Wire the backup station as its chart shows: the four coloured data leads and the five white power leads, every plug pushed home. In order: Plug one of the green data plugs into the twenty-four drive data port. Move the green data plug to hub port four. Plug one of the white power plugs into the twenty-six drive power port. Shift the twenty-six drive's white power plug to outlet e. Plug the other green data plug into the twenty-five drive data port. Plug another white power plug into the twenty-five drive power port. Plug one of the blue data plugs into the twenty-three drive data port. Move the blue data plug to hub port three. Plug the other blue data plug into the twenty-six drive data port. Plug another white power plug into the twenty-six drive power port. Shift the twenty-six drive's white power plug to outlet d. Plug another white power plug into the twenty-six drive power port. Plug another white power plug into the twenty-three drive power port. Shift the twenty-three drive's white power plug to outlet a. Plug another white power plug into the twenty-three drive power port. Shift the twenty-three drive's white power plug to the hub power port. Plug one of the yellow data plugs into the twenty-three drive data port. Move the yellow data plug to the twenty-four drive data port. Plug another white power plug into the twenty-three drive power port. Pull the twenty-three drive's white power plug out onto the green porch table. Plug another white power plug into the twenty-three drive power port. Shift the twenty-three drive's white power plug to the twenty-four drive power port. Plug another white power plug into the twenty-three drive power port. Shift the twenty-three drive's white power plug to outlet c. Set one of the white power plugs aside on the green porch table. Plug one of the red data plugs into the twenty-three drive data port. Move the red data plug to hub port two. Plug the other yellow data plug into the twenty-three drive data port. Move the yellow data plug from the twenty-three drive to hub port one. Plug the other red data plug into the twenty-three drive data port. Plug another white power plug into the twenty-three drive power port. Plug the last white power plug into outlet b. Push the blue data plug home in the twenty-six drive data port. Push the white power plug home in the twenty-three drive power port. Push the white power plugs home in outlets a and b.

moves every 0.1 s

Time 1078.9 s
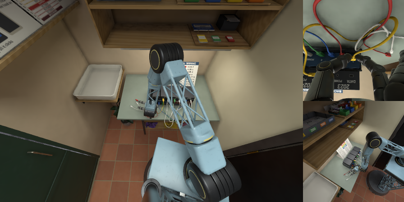C557 R498734394505573568400500506010t500482675i530626655m500515677r470626655e514570352

R500515502
R501508501500499501500
hold
hold
hold
hold
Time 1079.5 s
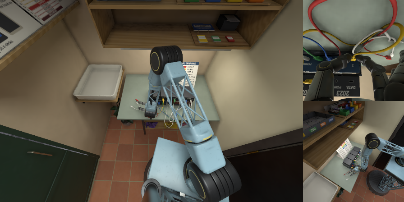C557 R498738394503573568400499505010t500482675i530626655m500515677r470626655e515574354

R500499505
R500498508
R500498508
R501499505
R501500505
